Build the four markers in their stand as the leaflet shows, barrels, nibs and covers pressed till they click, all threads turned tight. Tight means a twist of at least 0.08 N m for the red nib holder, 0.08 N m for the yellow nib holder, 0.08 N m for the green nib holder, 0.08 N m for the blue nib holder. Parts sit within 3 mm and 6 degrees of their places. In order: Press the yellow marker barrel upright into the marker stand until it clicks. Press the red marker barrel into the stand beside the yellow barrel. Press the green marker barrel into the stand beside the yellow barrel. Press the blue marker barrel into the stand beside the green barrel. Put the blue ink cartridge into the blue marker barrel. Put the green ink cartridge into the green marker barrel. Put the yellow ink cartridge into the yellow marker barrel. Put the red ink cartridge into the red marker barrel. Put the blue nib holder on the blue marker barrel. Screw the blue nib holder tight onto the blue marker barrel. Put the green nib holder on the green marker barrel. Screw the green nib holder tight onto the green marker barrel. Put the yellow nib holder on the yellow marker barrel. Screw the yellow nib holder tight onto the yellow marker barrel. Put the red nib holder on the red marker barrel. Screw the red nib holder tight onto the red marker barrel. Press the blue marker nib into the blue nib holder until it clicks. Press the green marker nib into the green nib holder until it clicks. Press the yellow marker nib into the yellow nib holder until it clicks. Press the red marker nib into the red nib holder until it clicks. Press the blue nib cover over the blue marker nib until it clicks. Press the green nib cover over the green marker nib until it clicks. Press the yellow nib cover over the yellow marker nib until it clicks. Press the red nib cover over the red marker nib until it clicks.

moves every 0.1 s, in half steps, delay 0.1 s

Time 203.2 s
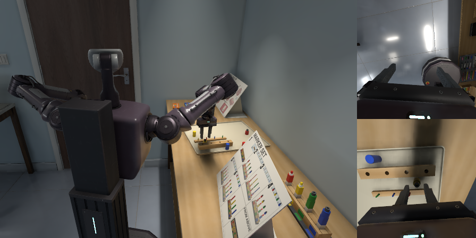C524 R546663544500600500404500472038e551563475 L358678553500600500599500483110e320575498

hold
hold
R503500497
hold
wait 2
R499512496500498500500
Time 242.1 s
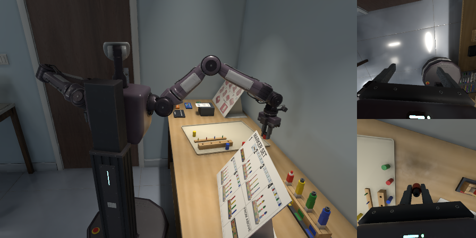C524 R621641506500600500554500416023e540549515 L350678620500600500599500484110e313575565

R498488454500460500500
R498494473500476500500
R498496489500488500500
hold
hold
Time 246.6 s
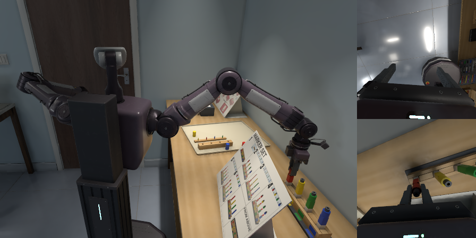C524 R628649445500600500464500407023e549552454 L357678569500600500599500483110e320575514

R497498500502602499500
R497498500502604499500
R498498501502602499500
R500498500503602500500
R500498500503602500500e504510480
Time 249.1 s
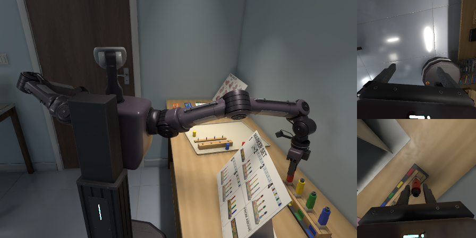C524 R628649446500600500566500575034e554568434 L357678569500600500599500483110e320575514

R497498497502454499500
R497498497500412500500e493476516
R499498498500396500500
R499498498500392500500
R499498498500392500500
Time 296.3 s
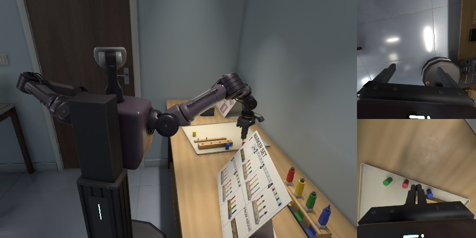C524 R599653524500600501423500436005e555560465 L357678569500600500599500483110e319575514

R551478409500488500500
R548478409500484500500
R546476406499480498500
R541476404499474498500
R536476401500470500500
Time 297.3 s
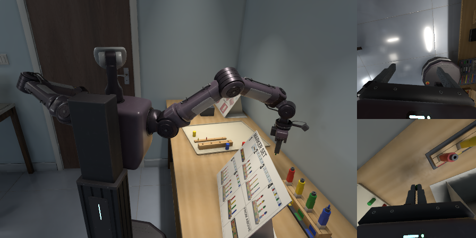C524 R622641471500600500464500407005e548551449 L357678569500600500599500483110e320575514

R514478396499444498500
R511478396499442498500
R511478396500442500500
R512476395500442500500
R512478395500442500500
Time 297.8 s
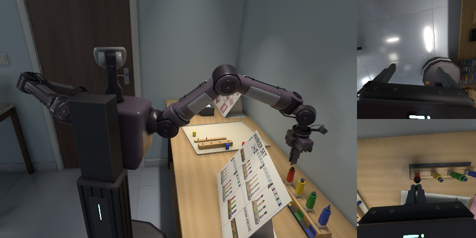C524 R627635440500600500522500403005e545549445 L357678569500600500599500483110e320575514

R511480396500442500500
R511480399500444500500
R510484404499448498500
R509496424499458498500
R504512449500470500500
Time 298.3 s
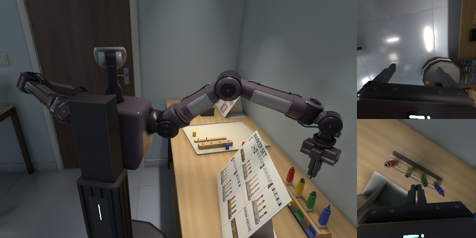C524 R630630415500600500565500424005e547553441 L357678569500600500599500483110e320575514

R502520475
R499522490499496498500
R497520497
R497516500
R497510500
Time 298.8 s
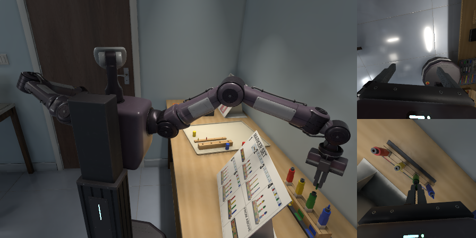C524 R631636408500600500575500434005e549557439 L357678569500600500599500483110e320575514

R499504498
hold
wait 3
R496498498
hold
hold
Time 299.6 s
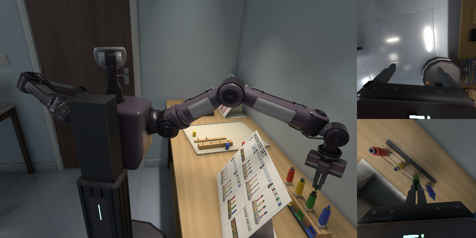C524 R631637408500600500575500434005e549557439 L357678569500600500599500483110e320575514

hold
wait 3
R497500500
R497502500
R497504500
R497506500
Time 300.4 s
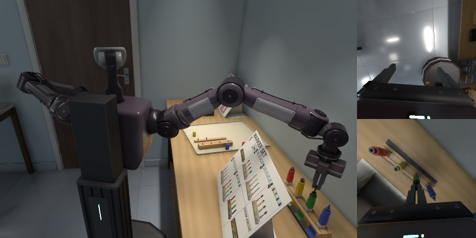C524 R630637408500600499575500434005e549557439 L357678569500600500599500483110e320575514

R499508498
R499508498
R499508498
R499508498
R499510498
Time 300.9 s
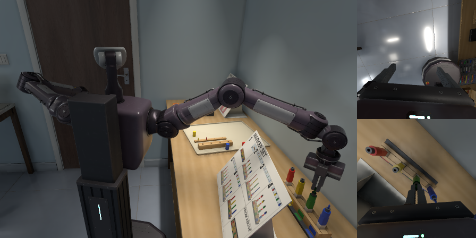C524 R631640409500600499575500434005e550558438 L357678569500600500599500483110e320575514

R499510498
R497510500
R497510500
R497516500
R497520500
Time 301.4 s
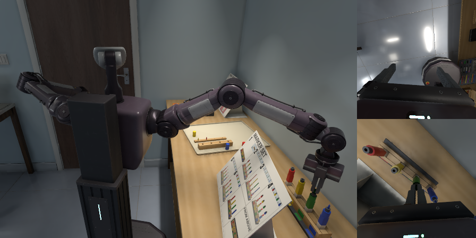C524 R630642408501600499575499434005e550558438 L357678569500600500599500483110e320575514

R500500497500500500500
R502500499501500502500
hold
hold
hold
hold
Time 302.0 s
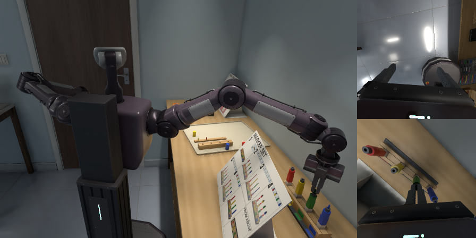C524 R631642408500600500575500434005e550559438 L357678569500600500599500483110e320575514

R497500500500500500513
hold
hold
hold
hold
R497490497
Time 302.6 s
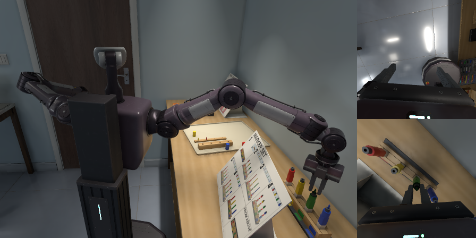C524 R631642409500600499575500434018e550559438 L357678569500600500599500483110e320575514

R497480500
R495468510
R494460524
R490470550
R488488579501500502503
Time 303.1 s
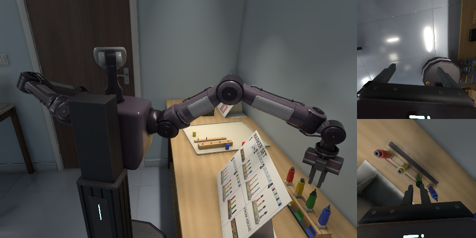C524 R630635415500600499575499434018e547553441 L357678569500600500599500483110e320575514

R487502595
R485506600
R484508601502502499500
R485508602
R483508604
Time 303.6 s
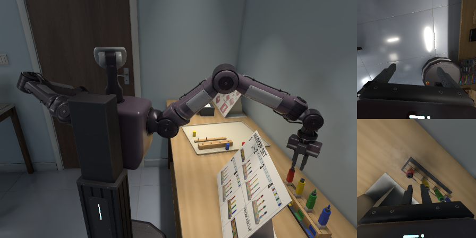C524 R627637440500600500574500433021e544548448 L357678569500600500599500483110e320575514

R485510602
R484510601
R479510602
R474508602
R467508600
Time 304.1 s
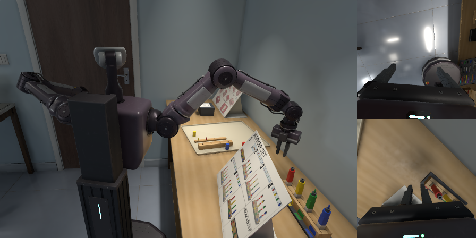C524 R621640472500600500574500433021e542545458 L357678569500600500599500483110e320575514

R459510596e496494517
R450510590500502500500e500500503
R444510585e504504489
R436512582e510510481
R428510575e515514477
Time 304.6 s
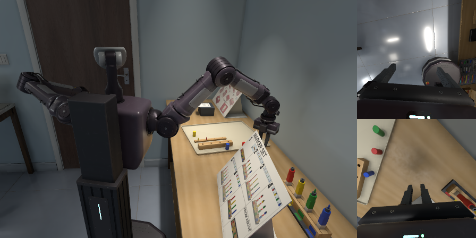C524 R608643497500600500574500432021e543545458 L357678569500600500599500483110e320575514

R421510570e519520476
R417510566e526528475
R416510562e528530484
R414510560e518520503
R413510561
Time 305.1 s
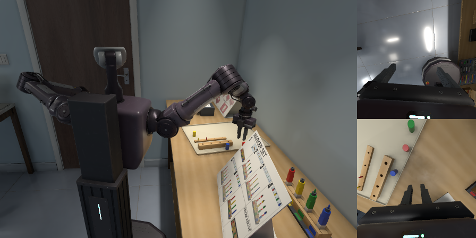C524 R585646516501600500574500432021e548551453 L357678569500600500599500483110e320575514

R413510561500502500500
R414510560
R414512560
R414512560501500502500
R414510560
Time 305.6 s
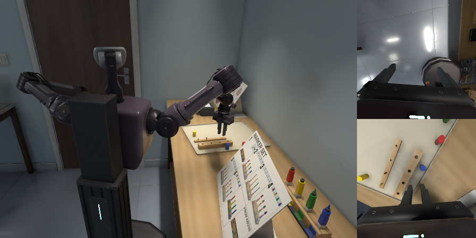C524 R561650533501600500573499432021e550552463 L357678569500600500599500483110e320575514

R414510560
R416510559
R419512556e498514565
R433516547501502502500e507526557
R451522534e505526549
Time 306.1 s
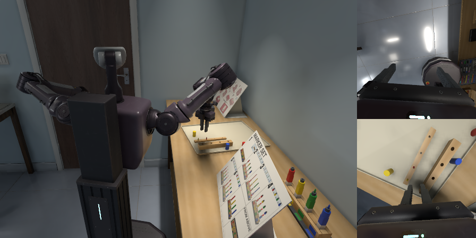C524 R539654549501600500573499431021e549554479 L357678569500600500599500483110e319575514

R474526519e503518534
R491526505
R500522500
R502518496
R502512499
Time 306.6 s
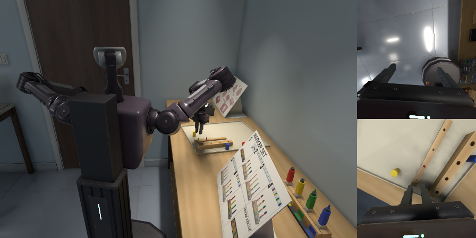C524 R536660552500600500572500431021e550557484 L357678569500600500599500483110e319575514

R500506497
hold
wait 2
R502500499
hold
hold
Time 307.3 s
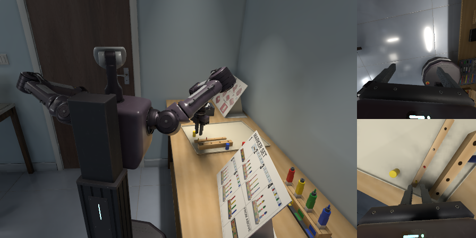C524 R536661552500600500573500431021e550558485 L357678569500600500599500483110e319575514

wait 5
R503500497
hold
hold
R499498498
hold
hold
hold
hold
R502516499
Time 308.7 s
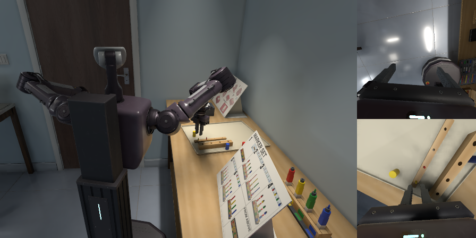C524 R536661552500600500573500431021e550558485 L357678569500600500599500483110e319575514

R500532500
R500538500
R500534500
R499524498
R500514497
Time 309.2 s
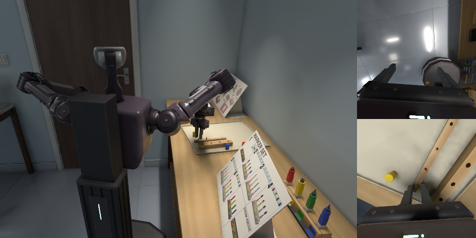C524 R536670552500600500573500431021e551562489 L357678569500600500599500483110e319575514

hold
hold
R500498500500500500479
hold
hold
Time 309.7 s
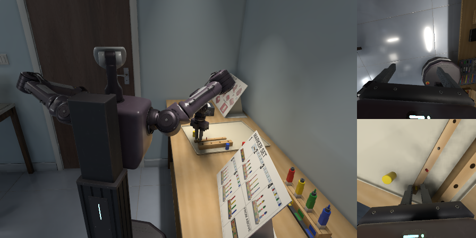C524 R536671553500600500572500431021e551562489 L357678569500600500599500483110e319575514

hold
hold
hold
R500498497
R500490497
R502478496
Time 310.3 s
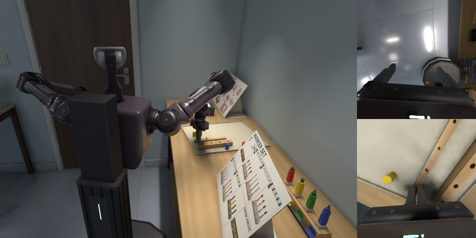C524 R536671553500600500572500431005e551562489 L357678569500600500599500483110e319575514

R505462493
R515452487
R536450472
R560458456
R575464446500498500500
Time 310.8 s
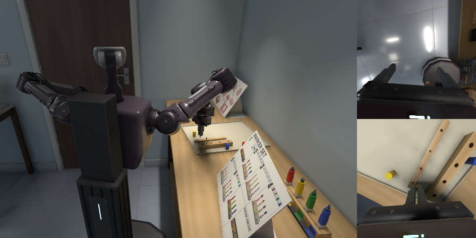C524 R540661549500600500573500431005e551558481 L357678569500600500599500483110e319575514

R583466440
R584468436
R584468436
R584468438
R584468438e483478462
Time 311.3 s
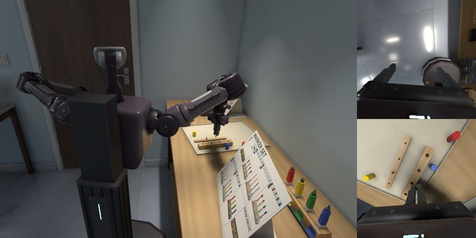C524 R562652534500600501573501432005e556560461 L357678569500600500599500483110e319575514

R587466436e476470468
R586464437
R584466438
R584468438499498498500
R584468438
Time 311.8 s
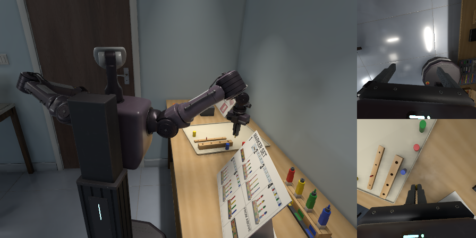C524 R588642515500600500573500432005e550554451 L357678569500600500599500483110e319575514

R583466437
R580466434
R576470429
R571474423
R564474418
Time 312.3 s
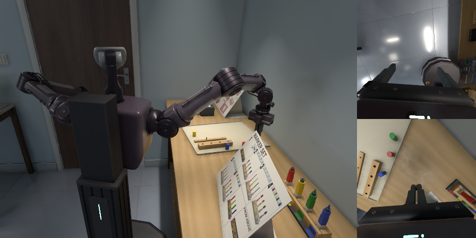C524 R610633497500600500574500432005e549551452 L357678569500600500599500483110e320575514

R558478411500498500500
R548482406
R538486399
R529488396
R521492392
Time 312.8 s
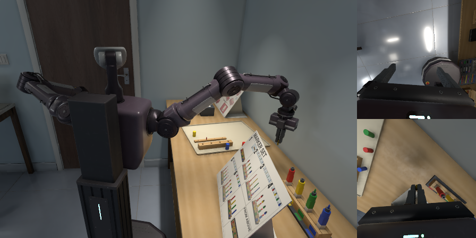C524 R624629471500600500574501433005e548552451 L357678569500600500599500483110e320575514

R514496393e502510472
R510498392
R508500393
R508500396499498498500
R506502403
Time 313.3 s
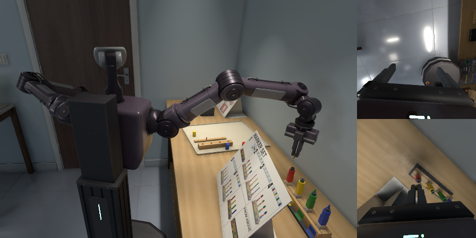C524 R628628442500600501575500433005e549554443 L357678569500600500599500483110e320575514

R503510421
R503518445
R501524470
R499524490
R499520498
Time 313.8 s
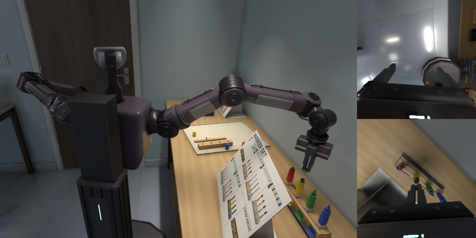C524 R629632426500600500575500434005e550557440 L357678569500600500599500483110e320575514

R497514500
R499510498
R499506498
hold
hold
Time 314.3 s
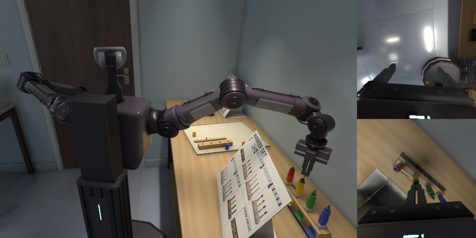C524 R630637426500600500575500434005e550559438 L357678569500600500599500483110e320575514

hold
hold
R496498498
hold
R496498498
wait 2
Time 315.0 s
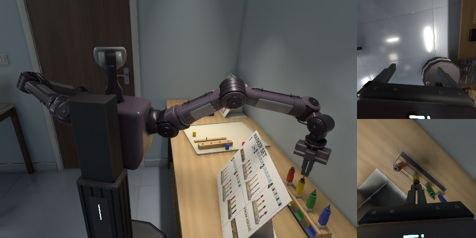C524 R629637426500600500575500434005e550558438 L357678569500600500599500483110e320575514

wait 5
R497502500
R498504501
R498506501
R499508498
R497510497
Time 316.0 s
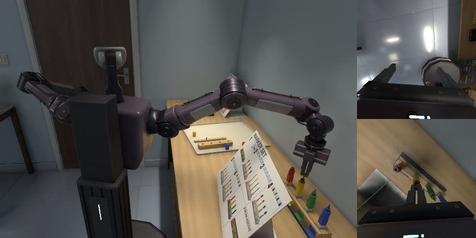C524 R629638427500600500575500434005e550559437 L357678569500600500599500483110e320575514

R496510498
R497508500
R499508498
R499510498
R499510498
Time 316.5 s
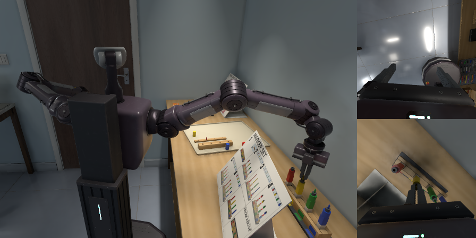C524 R629641427500600500575500434005e551560436 L357678569500600500599500483110e320575514

R497510500
R497516500
R499520498
R499524498
R502502499
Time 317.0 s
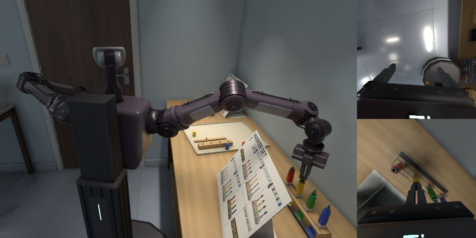C524 R629642427502600500575499434005e551561435 L357678569500600500599500483110e320575514

hold
R502502499
hold
hold
hold
